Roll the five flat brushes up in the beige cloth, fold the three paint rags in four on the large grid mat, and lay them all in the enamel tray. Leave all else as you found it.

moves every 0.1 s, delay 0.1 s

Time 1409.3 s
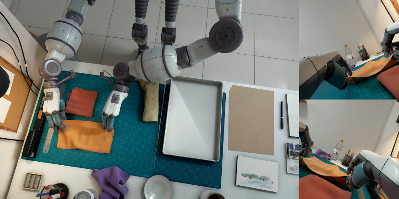C573 R401751297516576437494437422005t522548653i530577655m506569654e420726461 L450751296474576441506563578004t521453653i529427653m506430655e568675362

R501499512t500493500i500501500m500506500 L501500507t500507501i500496501m500494500
R502498510t500496500i500500501m500503500 L500498507t500502500i500499500m500498500
R503493507503500501500t500494500i500504500m500506500 L502493505502501498500t500505500i500496500m500496500
R504486505506501501500t500498500i500502500m500503500 L505488504504502496500t500501500i500499500m500499500
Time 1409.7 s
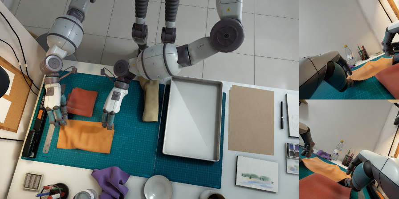C573 R402751302516576437494437422013t521541653i530575654m506575654e421727465 L450751299474576441506563578014t521459653i530425655m506424655e569675363

R504482503509501501500t500496501i500505500m500505500 L506485503505502496500t500504500i500496500m500496500e511481490
R504484503509501501500i500502500m500502500 L507487503506503495500t500502500i500498500m500499500
R505486499508501502500t500496500i500504500m500504500 L509488500505507494500t500504500i500496500m500496500
R506489496508501502500t500499500i500501500m500501500e503499488 L512489496504511493500t500501500i500499500m500499500
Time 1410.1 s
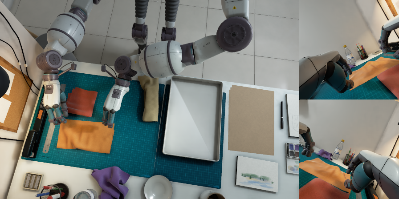C573 R403745304514582445494445416022t521537653i530579655m506580654e425728463 L452746301477581446512557581020t521462653i530422655m506422655e573669359

R508490494508501501500t500496500i500504500m500503500e497497487 L514490495503513493500t500502500i500498500m500497500
R508491493507501501500t500498500i500502500m500501500e496496487 L514490494503514492500
R508491493507501501500t500496500i500504500m500504500e500497486 L514490495504514492500t500502500i500498500
R508491494507501502500t500499500i500501500m500501500e502497484 L514490494504514493500m500499500
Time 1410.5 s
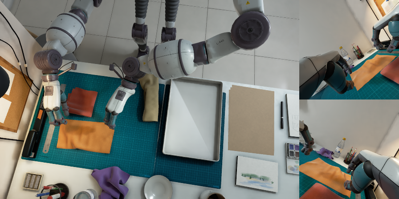C573 R406741303512588454493454411028t521534653i530582655m506582654e426727458 L457742300478586454532551580025t521465653i530419655m506419655e582658356

R508491494507501502500t500496500i500504500m500504500e499497484 L514490495504514493500t500502500m500499500
R509491494507501501500t500499500i500501500m500501500e496495485 L514490494503514492500i500499500m500499500
R508491493507501501500t500496500i500504500m500504500 L514490494503514492500i500499500m500499500
R508491493507500501500t501499500i500501500m500501500 L513490494503515493500t501501500i500498500m500499500
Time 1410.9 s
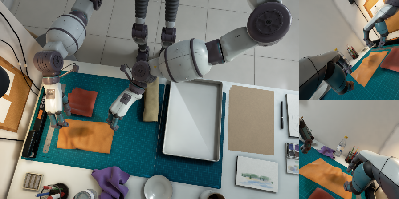C573 R409738301509592462493462408034t521531653i530585655m506585654e425726452 L462738299479589461550545574028t521466653i530418655m506418655e589645353

R511497490507500501500t501496500i500503500m500504500 L513495493502515495500i500499500
R513500487505500501500t500499500i500501500m500501500e497495482 L514499490500515496500t500501500i500499500m500499500e511483499
R515503485505500501500t500496500i500503500m500503500e496494483 L513501489499516497500e511489501
R514503485505500501500t500499500i500501500m500501500e493492483 L513501488499516498500t500501500i500499500m500499500e512494502
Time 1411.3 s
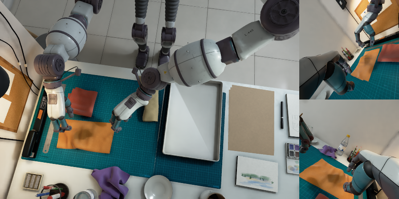C573 R413736298508595470492471405039t521528653i530588655m506588654e425724445 L468736296479592467568538563030t522467653i530417655m506417655e594635352

R515502484505500500500t500497500i500503500m500503500e498492481 L513500488498516498500
R515504485505501500500t500499500i500501500m500501500e501493481 L513502489498516498500t500501500m500499500
R516503484505500500500t500497500i500503500m500503500e497492481 L513502490498516498500
R516503484505500501500t500498500i500501500m500501500e491490482 L513501488498515498500t500501500i500499500
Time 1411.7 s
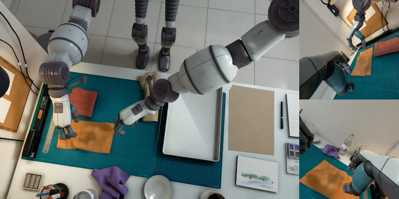C573 R419737291507597478492479403045t521526653i530591655m505591654e424721437 L473736291475592469583536542032t521468653i530416655m506416655e599634353

R514503484504500501500t500496500i500503500m500503500e495490481 L513502489498515498500
R513503486504500501500e503492482 L511502490499515498500
R508501492t500498500 L508502493499509498500
R504500497501500500500
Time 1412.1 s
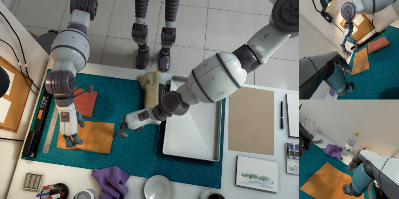C573 R425739285506599485492485401051t521522653i530593655m505594654e423717429 L478737287472592472591535521033t521469653i530415655m506415655e602637355

L500499501500500500500
hold
R500499500 L500499500
hold
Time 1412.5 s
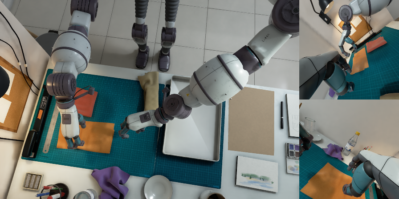C573 R426739284506599486492486401052t521522653i530594655m505594654e424716428 L479737287472592473592534519033t521469653i530415655m506415655e602638355

R501500499
hold
hold
hold
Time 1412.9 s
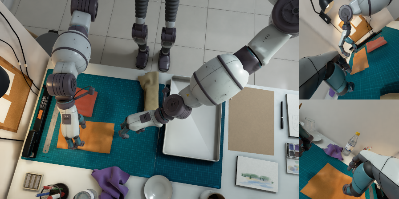C573 R427739284506599486492486401052t521522653i530594655m505594654e424716428 L479737286472592473592534519033t521469653i530415655m506415655e602638355

R500499500 L500499500
R500498500
R500498499e499505498 L500498499e502499497
Re498510497 Le503499494
R500501500e497514496 L500500500e504499492
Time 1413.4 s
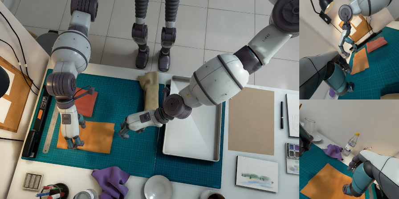C573 R427738284506599485492486401052t521522653i530594655m505594654e424717427 L479736286472592473592534519033t521469653i530415655m506415655e602637355

Re497514495 Le504497492
R500496499e497516494 Le504497492
Re497519494 L500499500e504498491
Re496520492 Le504497491
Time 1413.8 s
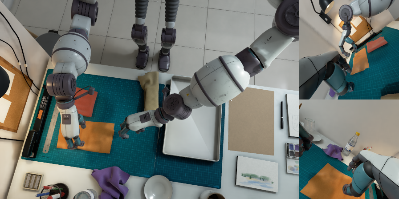C573 R427739284506599486492486401052t521522653i530594655m505594654e423723426 L479736286472592473592534519033t521469653i530415655m506415655e604637352

Re496521491 Le504497491
Re496522490 Le503498492
Re496522490 L499499500e503499493
R500498500e496522489 Le502498493
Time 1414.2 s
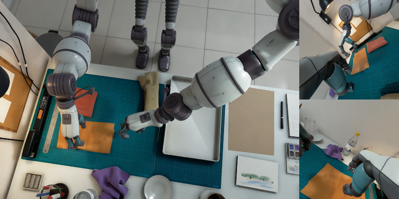C573 R427739284506599486492486401052t521522653i530594655m505594654e421732422 L479737286472592473592534519033t521469653i530415655m506415655e606637348

Re497518491 Le501498495
Re497513493 Le501499497
Re496514494 Le501503497
Re495515494 Le502503497
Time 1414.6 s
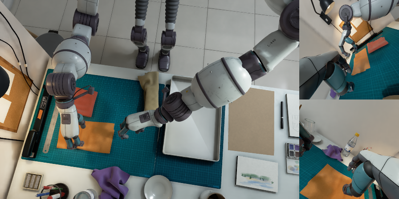C573 R427737284506599485492486401052t521522653i530594655m505594654e421735420 L479735286471592473592534519033t521469653i530415655m506415655e606635347

Re495514493 Le502501497
Re495515493 Le502501497
Re496515493 Le502501496
Re496515493 Le502501496
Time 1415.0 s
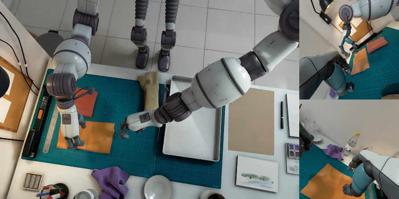C573 R427738284506599486492486401052t521522653i530594655m505594654e421735421 L479736286472592473592534519033t521469653i530415655m506415655e606636347

Re495515493 Le502500496
Re495514493 Le502500496
Re495514493 Le502500496
Re495514493 Le502501497
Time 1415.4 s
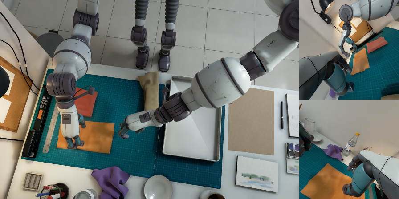C573 R427738284506599486492486401052t521522653i530594655m505594654e421735421 L479736286472592473592534519033t521469653i530415655m506415655e606636347

R500499500e496508496 L500499500e502501498
R500500500e495514493 L500500500e502501497
R500502500 Le500500496
hold
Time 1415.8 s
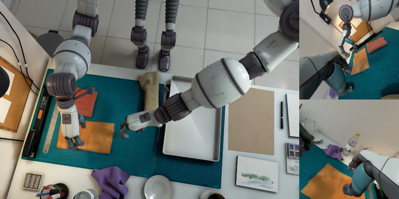C573 R427739284506599486492486401052t521522653i530594655m505594654e420738420 L479737287472592473592534519033t521469653i530415655m506415655e607637346

hold
R505503497501500501500 L496503500499501501500e510530505
R510504492502500501500 L496503496499503502500e521558513
R513506490503501501500i500501500 L505506496499506503500e526571520
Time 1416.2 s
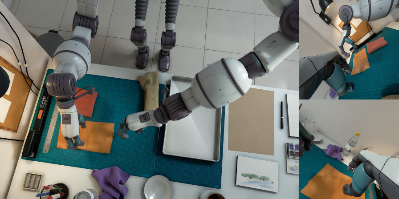C573 R427738283505599486492486401052t521522653i530594655m505594654e420738418 L478735286471592472592535518033t521469653i530415655m506415655e608639347

R516508488504501502500 L507504496498508504500e521568523
R518510488504501502500e502492486 L506506497498508505500
R518510487504501502500e494489485 L503507496498508505500
R516512487504501502500t500499500m500501500e496489485 L502508496498508506500
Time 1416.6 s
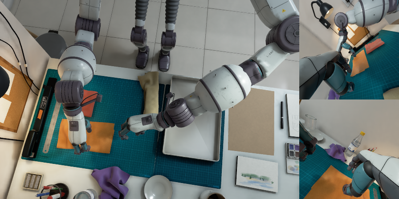C573 R434741279503600491492491401052t521522653i530595655m505594654e423736413 L479737284464590474592539508033t521469653i530415655m506415655e616666355

R519512486504500502500e499489483 L501508496498508506500
R519511486504500502500e496487483 L502508495498508505500
R515512489503501501500e497491488 L502509494499509506500
R510512493 L501509494499510507500
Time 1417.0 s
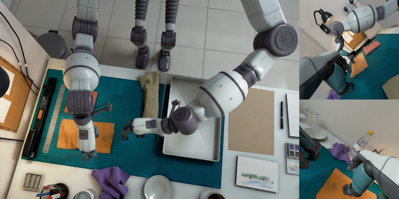C573 R441746273500600497491497400053t521521653i530595655m505595654e421731406 L480740283455586476589546496033t521469653i530415655m506415655e614683361

R508514496 L500512494499511508500
R507513497 L500510493499510507500
R505511498 L499509495500508506500
R502507499 L498506497500505504500
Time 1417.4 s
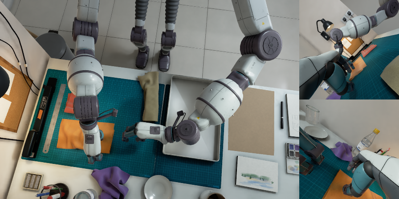C573 R445751271500600499490498401053t521521653i530595655m505595654e423730405 L480743280443580483582555483033t521469653i530415655m506415655e606695363

R500505500 L498505498500504503500
R500505501 L498505498500503503500
R500505500 L498505498500503503500
R500505500 L498505499501503503500
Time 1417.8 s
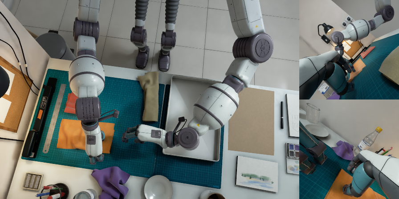C573 R445754271500600498490498401053t521521653i530595655m505595654e423731405 L479745279437577487577559477033t521469653i530415655m506415655e601698363

L498502498501502502500
hold
L499500500
hold
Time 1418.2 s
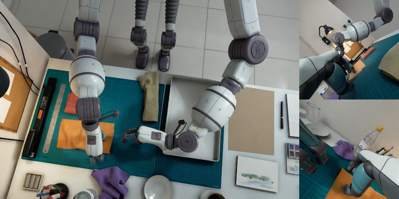C573 R445755271500600498490498401053t521521653i530595655m505595654e423731406 L478746279434575489575562475033t521469653i530415655m506415655e598700362

hold
Rt501500500
hold
R499501500 L500500499
hold
Rt500499500
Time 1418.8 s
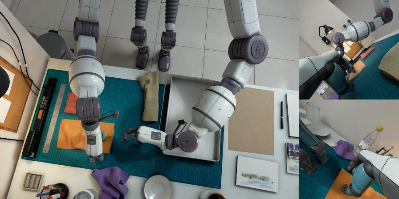C573 R445755271500600498490498401053t522521653i530595655m505595654e423731406 L478746279435575489575562475033t521469653i530415655m506415655e598700362

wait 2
R500501501t500501500i500499500
Rt500504500i500497500m500499500
R500501502t500501500i500499500
Rt499503500i500496500m500495500
R500501501t499500500i500499500m501500500
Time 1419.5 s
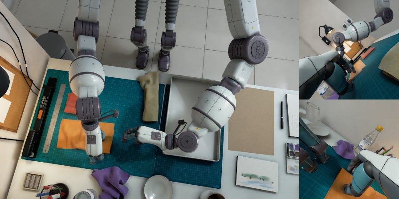C573 R445755271500600498490498401050t522523653i530593655m505595654e423731406 L478746279435575489575562475033t521469653i530415655m506415655e597700362

R500501501t500503500i500497500m500499500
R500501502t499500500m500499500
R500501502t500503500i500495500m500495500
R500501502t499504500i500495500m500495500
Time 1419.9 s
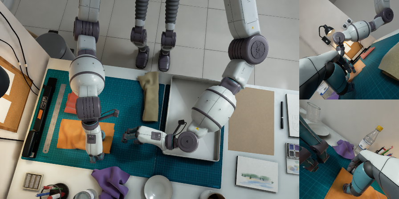C573 R445755272500600498490498401047t522524653i530591655m506593654e423732406 L478746279435575489575562475033t521469653i530415655m506415655e597700362

Ri500495500m500495500
R500501502t499504500m500495500
Rt500504500i500496500m500495500
R500501501t500504500m500496500
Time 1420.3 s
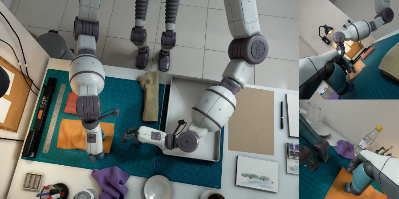C573 R445755273500600498490498401038t522528653i530585655m506587654e423732407 L478746279435575489575562475033t521469653i530415655m506415655e597700362

R500501501t500504500i500496500m500496500
R500501502t500505500m500497500
Ri500496500m500496500
R501501501t499505500
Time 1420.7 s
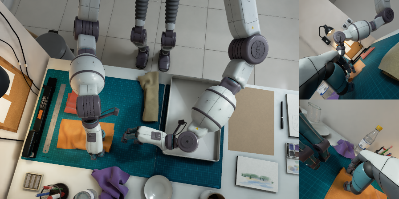C573 R445755274500600498490498401029t522531653i530580655m506581655e423732408 L478746279435575489575562475033t521469653i530415655m506415655e597700362

R501501501t499505500i500496500m500496500
Rt500506500
R500501501t500506500i500497500m500496500
R500501501t500507500
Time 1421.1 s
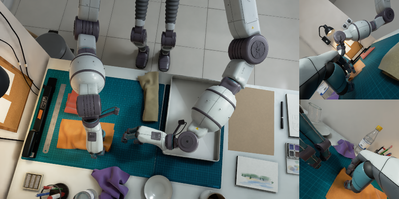C573 R445755274500600498490498401021t521535654i530576655m506577655e423733408 L478746279435575489575562475033t521469653i530415655m506415655e597700362

R500501501t500505498i500497499
R500502501t500507498i500495499m500498499
R500501501i500495499m500498499
R500500501
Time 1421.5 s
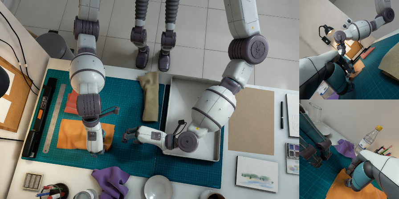C573 R445755275500600498490498401011t521541653i530573654m506574654e423733409 L478746279435575489575562475033t521469653i530415655m506415655e597700362

R500501501
R500500502m500499500
R500500502
hold
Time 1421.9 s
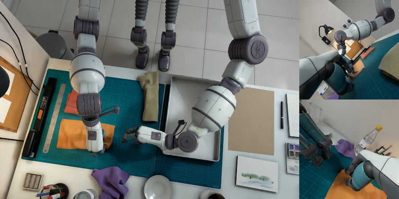C573 R445755275500600498490498401006t522545652i530570654m506572654e423733409 L478746279435575489575562475033t521469653i530415655m506415655e597700362

hold
Rt500501500
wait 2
R500499500501500499500i500499500m500499500 L499500500500501500500
R500497499501500498500 L498501500500502500500t500501500m500499500
R499496499501500497500 L497501500500502501500
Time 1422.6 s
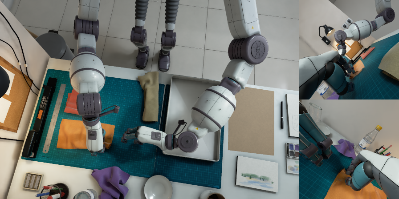C573 R445755276500600499490499400004t522546652i530569654m506572654e422733409 L478746279435575489575562475033t521469653i530415655m506415655e597700362

R499496499502500497500 L497501500500502501500
R499496499t500501500 L497501500
R499495499502500498500 L497500500500502500500i500499500
R499496500502500497500 L497501501
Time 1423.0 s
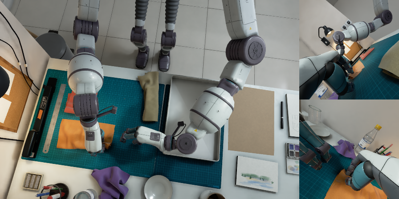C573 R445753275504600501490501400003t522546652i530569654m506571654e422732408 L477747279433574491573563473035t521469653i530415655m506414655e595700361

R499496499502500497500i500499500m500499500 L496500500500502501500
R499497499503500495500 L495501501500502501500
R498496498504501493500 L494501501500502501500
R498496497504502492500 L493501501500502500500
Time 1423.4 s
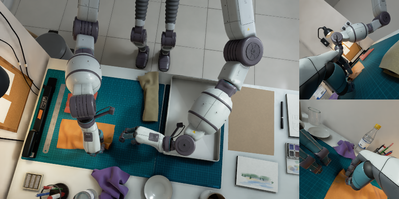C573 R445752275507600503490504401002t522547652i530568654m506571654e422731406 L475747279433574493572563471035t521470653i530414655m506414655e592700360

R498496497504502492500t500501500 L492501502500503500500
R498496498505501493500e496492491 L492500502
R497496498505501493500m500499500e492491491 L493501502500502501500t500501501m500499500
R498496498505502492500t500498501i500502501m500500501e494491492 L493501501499502501500
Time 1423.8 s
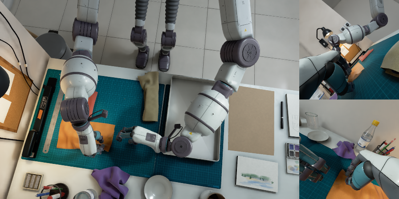C573 R445750275520597510489512401001t522547652i530568654m506570654e423729403 L472747280432573495571563469035t521470653i530414655m506414655e589700359

R498497498505502492500t500501501i500498501m500497501e499493492 L492501501499503501500t500501500
R498497498505502492500m500496501 L492501501
R499497498505501492500t500504501i500495500m500495500 L492501502500502500500
R499496497505501492500t500504500i500494499m500494499e498493492 L493501502500502500500
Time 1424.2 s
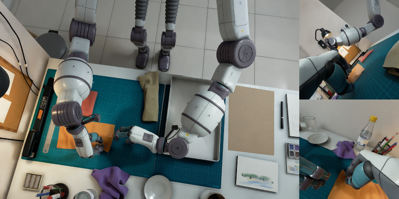C573 R444749274531594516488521403000t522547653i530567655m506568655e421726399 L469747281431572497569564466037t521471653i530414655m506413655e585700358

R499497498504501494500t500505500m500494499e495493494 L494500501500502500500
R498499499502501497500t500507500i500495500m500496500
Rt500503499i500498499m500501500
Rt500507497i500494498m500499499
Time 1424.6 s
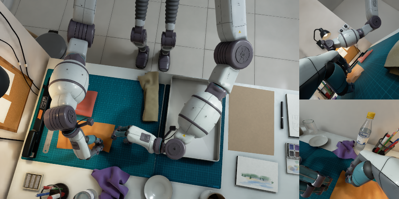C573 R444747273539590521489527404000t521550654i530565655m506561654e420723397 L466748281431572498568564464037t521471653i530414655m506413655e582700358

Rt500502499i500500499m500502500
R500500500i500502500
hold
Rt501503499i500503500m500501500
Ri500503500
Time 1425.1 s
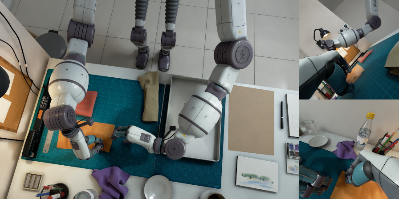C573 R444747273539590521489527404000t520548655i530562654m506564655e420723397 L467748281431572498568564464037t521471653i530414655m506413655e582700358

Ri500503500
Ri500503500
Ri501504500
Ri501504500
Rt500503499
hold
Ri500503500
Rt501504499i500503500
Ri500503500
Ri500503500
Ri500503500
hold
hold
hold
Ri501503500
Rt500503499i501503500
Ri501504500
Ri500504500
Ri500503500
Rt501504499i500503500
Ri500503500
Ri500503500
hold
hold
Ri501503500
Ri501503500
Ri501503500
Ri500504500
Rt500503499i500504500
Ri500504500
Ri500503500
Ri500503500
Rt501504499
Ri501503500
Ri501503500
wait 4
Ri500504500
Ri500504500
Ri500504500
Ri500503500
Ri500503500
hold
hold
Rt500503499i501504500
Ri501504500
Ri501504500
Rt501504499i500503500
Ri500503500
Ri500503500
Ri500503500
hold
Ri501503500
Ri501503500
Ri501503500
Ri500504500
Ri500504500
Rt500503499i500504500
Ri500503500
Ri501503500
Rt501503499i501503500
Ri501503500
Ri500503500
Rt501504499i500503500
Ri500503500
Ri500503500
Ri500503500
Ri500503500
Ri501504500
Ri501504500
Ri501504500
Rt500503499i500504500
Ri500504500
Ri500504500
Ri501503500
Ri501503500
Ri501503500
Ri500504500
Ri500504500
Ri500504500
Ri500503500
Ri500503500
Ri501503500
Ri501503500
Ri501504500
Ri500504500
Ri500504500
Ri500504500
Ri500503500
Ri501503500
Ri501503500
Ri501504500
Ri500504500
Ri500504500
Rt501504499i500504500
Ri500503500
Ri500503500
Rt501503499i501503500
Ri501504500
Ri501504500
Ri500503500m500499500
Rt501504499i500503500
Ri500503500
Rt501503499i500504500
Ri501504500
Ri501504500
Ri501504500
Ri500504500
Ri500504500
Ri500504500
Ri501504500
Ri501504500
Ri501504500
Ri500504500
Ri500504500
Ri500504500
Ri501504500
Ri501504500
Ri501504500
Ri500504500
Ri500504500
Ri500504500
Ri501504500
Ri501504500
Ri501504500
Ri500504500
Ri500504500
Ri500504500
Ri501504500
Ri501504500
Ri501504500
Ri500504500
Ri500504500
Ri500504500
Ri501504500
Ri501504500
Ri501504500
Ri500504500
Ri500504500
Ri500504500
Ri501504500
Ri501504500
Ri501504500
Ri500504500
Ri500504500
Ri500504500
Ri501504500
Ri501504500
Ri501504500
Ri500504500
Ri500504500
Ri500504500
Ri501504500
Ri501504500
Ri501504500
Ri500504500
Ri500504500
Ri500504500
Ri501504500
Ri501504500
Ri501504500
Ri500504500
Ri500504500
Ri500504500
Ri501504500
Ri501504500
Ri501504500
Ri500504500
Ri500504500
Ri500504500
Ri501504500
Ri501504500
Ri501504500
Ri500504500
Ri500504500
Ri500504500
Ri501504500
Ri501504500
Ri501504500
Ri500504500
Ri500504500
Ri500504500
Ri501504500
Ri501504500
Ri501504500
Ri500504500
Ri500504500
Ri500504500
Ri501504500
Ri501504500
Ri501504500
Ri500504500
Ri500504500
Ri500504500
Ri501504500
Ri501504500
Ri501504500
Ri500504500
Ri500504500
Ri500504500
Ri501504500
Ri501504500
Rt500502499i501504500 Lt500499500i500501500m500501500
R496498499500500501500t500501499i501506501m500501500 L498501497501498500500
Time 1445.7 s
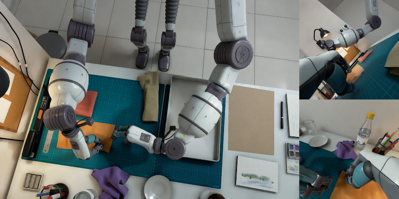C573 R444747273539590521489527404000t519549653i531562655m506563654e420723397 L467748281431572498568564464037t521471653i530414655m506413655e582700358

R490496498500500502500t500500499i501509502 L495501493501496500500
R486494497500499502500t501495500i500505499m500505500 L493502490502495499500t500499500i500501500m500501500
R486495497499499502500t501497500i501512502m500503500 L493502489502495499500t501495499i500503499m500502499
R486495497499499503500t501495501i500510501m500505500 L494502489502494499500t500498500i500502500m500503500
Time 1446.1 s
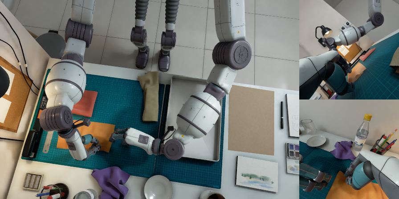C573 R441746273537591521489527404000t519548652i531565656m506565654e419722396 L465748279431573497570564468035t521470653i530415655m506414655e581700357

R486495498t501498501i500505500 L494502490502494499500i500501500m500501500
R486493498500500503500t501496501i499503499m500506500 L494501490501494499500t500497500i500502500m500501500
R486494497500500503500t501500500i499499498m500502500 L493502490501494500500t500499500i500501500m500502500
R486494497499499503500t500497500i499503499m500505500 L493502489502494500500t500501500i501500500m500501500
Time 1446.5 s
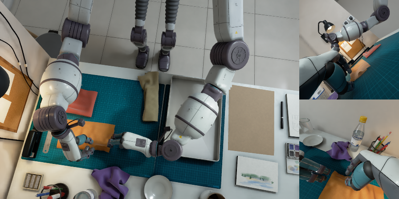C573 R434743271533592520489525404009t521543653i531574655m506571654e416720395 L462749274433574493573564477029t521466653i530418654m506417655e578700357

R486495497499499502500t500494500i499505500m500506500 L494502489502494499500t500498500i500502500m500502500
R490496498t500491500i500509500m500510500 L495501492501496499500t500499500i500501500m500502500
R495498499500500501500t500492500i500508500m500509500 Lm500501500
Rt501495500 L500500500500499500500t500501500
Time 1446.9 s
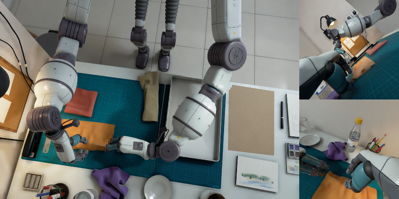C573 R430742270531593520489524404020t521537653i530578655m506578654e413717394 L460749270434574491575564483026t522465653i530419654m506419655e575700356

Lt499500500m500501500
Lt500495499i500503499m500502499
Lt501491498i500506499m500503499
Lt501489498i500507499m500504499
